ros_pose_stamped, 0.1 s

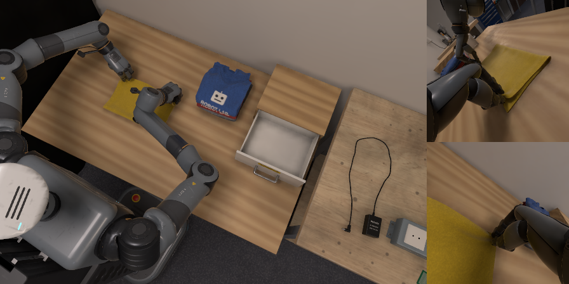R 581 78 39, 0 0 -100, 100 -9 0, 0, tips 15 36 124, 24 51 125, 6 50 125, -13 48 121. L 560 313 39, -2 -5 -100, 17 98 -5, 2, tips 17 -36 124, 24 -52 125, 6 -56 126, -13 -48 121. Base. Camera 193 -369 1196, 26 16 -95, 52 -86 0
right_pose: {position: {x: 0.5806, y: 0.0778, z: 0.0388}, orientation: {x: 0.738, y: 0.675, z: -0.001, w: 0.001}}
right_gripper: {position: 0.0000}
right_thumb: {thumb_x: 0.0150, thumb_y: 0.0365, thumb_z: 0.1242}
right_index: {index_x: 0.0238, index_y: 0.0505, index_z: 0.1249}
right_middle: {middle_x: 0.0056, middle_y: 0.0500, middle_z: 0.1254}
right_ring: {ring_x: -0.0126, ring_y: 0.0476, ring_z: 0.1205}
left_pose: {position: {x: 0.5598, y: 0.3131, z: 0.0387}, orientation: {x: -0.085, y: -0.996, z: 0.025, w: 0.009}}
left_gripper: {position: 0.0020}
left_thumb: {thumb_x: 0.0169, thumb_y: -0.0355, thumb_z: 0.1245}
left_index: {index_x: 0.0239, index_y: -0.0518, index_z: 0.1253}
left_middle: {middle_x: 0.0056, middle_y: -0.0562, middle_z: 0.1261}
left_ring: {ring_x: -0.0126, ring_y: -0.0479, ring_z: 0.1207}
base: {forward: 0.0000, left: 0.0000, turn_left: 0.000}

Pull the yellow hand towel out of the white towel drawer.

right_pose: {position: {x: 0.5855, y: 0.0790, z: 0.0293}, orientation: {x: 0.744, y: 0.668, z: 0.000, w: -0.002}}
right_thumb: {thumb_x: 0.0208, thumb_y: 0.0680, thumb_z: 0.1104}
right_index: {index_x: 0.0218, index_y: 0.0311, index_z: 0.1161}
right_middle: {middle_x: 0.0056, middle_y: 0.0392, middle_z: 0.1196}
right_ring: {ring_x: -0.0126, ring_y: 0.0478, ring_z: 0.1209}
left_pose: {position: {x: 0.5648, y: 0.3144, z: 0.0281}, orientation: {x: -0.088, y: -0.996, z: 0.026, w: 0.009}}
left_gripper: {position: 0.0000}
left_thumb: {thumb_x: 0.0211, thumb_y: -0.0677, thumb_z: 0.1103}
left_index: {index_x: 0.0223, index_y: -0.0333, index_z: 0.1171}
left_middle: {middle_x: 0.0056, middle_y: -0.0438, middle_z: 0.1201}
left_ring: {ring_x: -0.0123, ring_y: -0.0479, ring_z: 0.1207}
